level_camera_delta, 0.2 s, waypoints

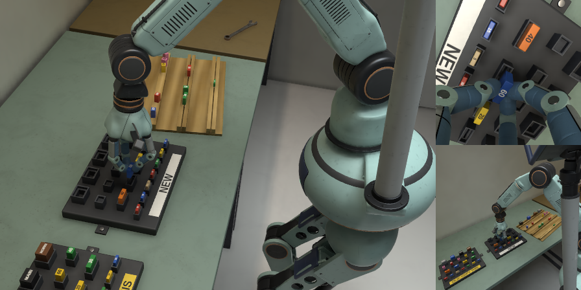R -139 781 825, -4 99 -9, -98 -3 18, 2, tips 0 -17 145, 5 2 146, -5 2 146. Base. Camera 864, 4 65 76, 100 -7 0

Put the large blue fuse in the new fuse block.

R499511501501499500536t500527483i466481465m536480464 B500500500
